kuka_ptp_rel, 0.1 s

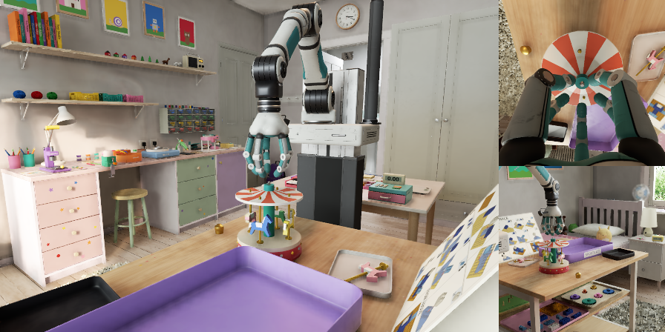R joints -11 40 88 0 54 -28, 633 121 223, 0 0 -100, 77 64 0, 43, tips 0 -29 146, 28 -9 146, 17 24 147, -18 24 147, -28 -9 147. Torso joints 702. Base. Camera 1311 545 362, -80 -58 -16, -58 81 -1

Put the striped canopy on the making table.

PTP_REL {A1 0.00, A2 0.62, A3 0.06, A4 0.00, A5 -0.66, A6 0.00}
GRIP(43.6)
